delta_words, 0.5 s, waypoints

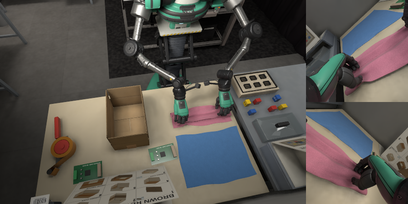R 170 895 430, 0 100 -2, 18 -2 -98, 21, tips 15 30 124, 21 65 125, 4 67 125, -12 65 122, -28 67 110. L 390 895 477, 1 100 -4, -17 4 98, 25, tips 15 -29 124, 21 -70 125, 4 -69 125, -12 -67 122, -28 -69 109. Base. Camera 1711, 0 86 51, 100 0 0

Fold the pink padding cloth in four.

R left 2 down 7 away 1 tipaway 0 open 30t500482500i500514500m500512501r500511500l501511499 L right 1 down 7 away 1 tipaway 0 open 24t500517501i500493500m500491500r500491500l500492500
